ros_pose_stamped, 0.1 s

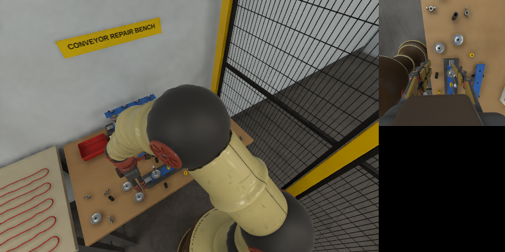R 395 302 165, 0 -1 -100, 97 26 0, 62. Base. Camera 47 172 937, 59 -19 -78, -30 -95 0
pose: {position: {x: 0.3947, y: 0.3020, z: 0.1652}, orientation: {x: 0.608, y: 0.794, z: -0.002, w: 0.004}}
gripper: {position: 0.0617}
base: {forward: 0.0000, left: 0.0000, turn_left: 0.000}

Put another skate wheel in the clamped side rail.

pose: {position: {x: 0.3784, y: 0.3274, z: 0.1322}, orientation: {x: 0.607, y: 0.795, z: -0.001, w: -0.002}}
base: {forward: 0.0002, left: 0.0000, turn_left: 0.000}
